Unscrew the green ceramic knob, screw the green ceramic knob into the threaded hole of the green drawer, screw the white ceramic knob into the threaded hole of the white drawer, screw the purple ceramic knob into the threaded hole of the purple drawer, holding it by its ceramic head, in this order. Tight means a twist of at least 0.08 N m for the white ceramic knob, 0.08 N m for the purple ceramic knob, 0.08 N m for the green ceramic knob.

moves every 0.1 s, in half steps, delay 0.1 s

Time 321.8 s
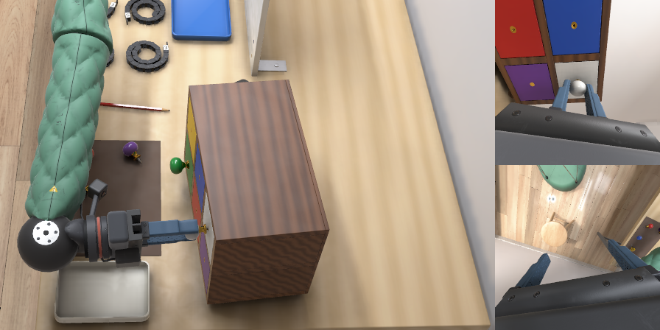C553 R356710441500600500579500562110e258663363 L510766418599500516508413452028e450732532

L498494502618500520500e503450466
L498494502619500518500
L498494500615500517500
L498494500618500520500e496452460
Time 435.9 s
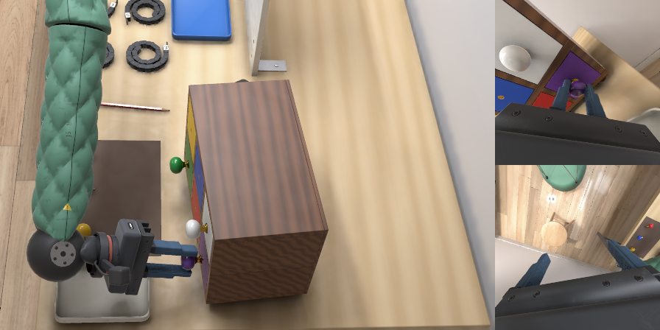C553 R356710441500600500579500562110e258663363 L510790418594531516474593473028e449703516

L496494499611538518500
L496494499595532515510
L496494499522506502508
L496494499437478489500
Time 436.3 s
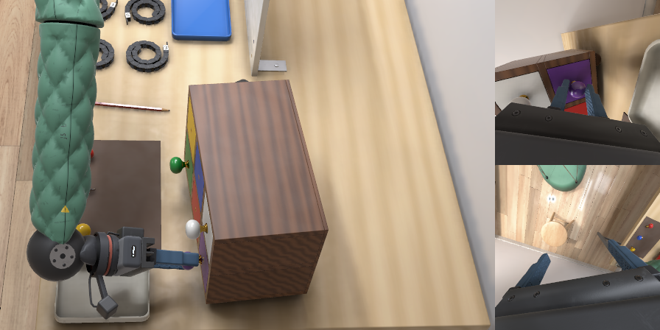C553 R356710441500600500579500562110e258663363 L510790417594531516466589531038e447695510

Re503514496 L499498504395466483500e507558516
L500496502388464480500
L498496500388464480500
L496498499388464480500
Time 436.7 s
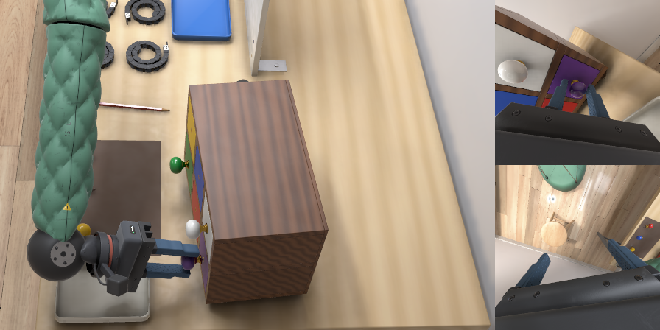C553 R356710441500600500579500562110e258663363 L510790417594531516481584449036e450705517

L498496502392464480500e500564512
L496496501390464480500
L498494502388462480500e495560505
L498498502386462479500
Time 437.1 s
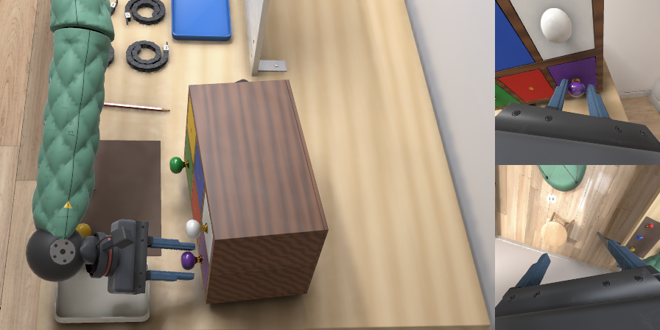C553 R356710441500600500579500562110e258663363 L510790418594531516510520403036e451716523

L496496499388464480500
L496498501390464480500
L498496502390464480500e489558502
L498496500390464480500
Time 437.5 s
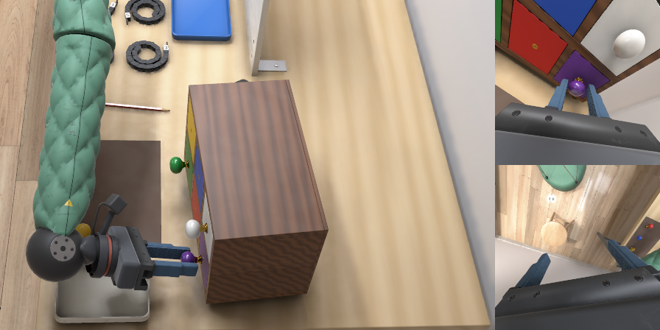C553 R356710441500600500579500562110e258663363 L510790418594531516532442426036e450728528

L496494499388464480500
L496496501388464480500e484562499
L498496502388464480500
L498496500392464480500
